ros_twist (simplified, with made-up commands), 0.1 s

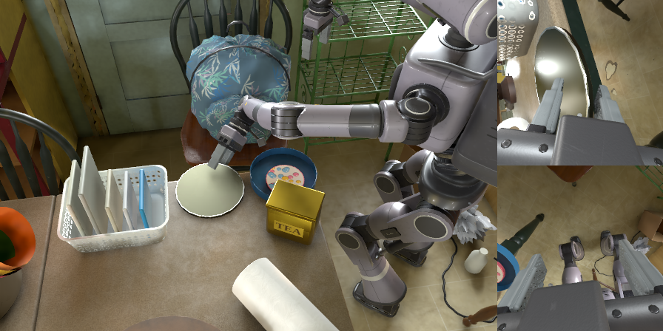R 448 27 991, 0 0 -100, 0 -100 0, 94. L 517 452 770, 1 82 -57, -1 -57 -82, 42. Camera -113 1125 1823, 40 -53 -75, -80 -60 -1

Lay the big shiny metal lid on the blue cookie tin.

right_twist: {linear: {x: 0.000, y: 0.000, z: 0.000}, angular: {x: 0.00, y: 0.00, z: 0.00}}
right_gripper: {position: 0.094}
left_twist: {linear: {x: 0.000, y: 0.000, z: 0.000}, angular: {x: 0.00, y: 0.00, z: 0.00}}
left_gripper: {position: 0.002}
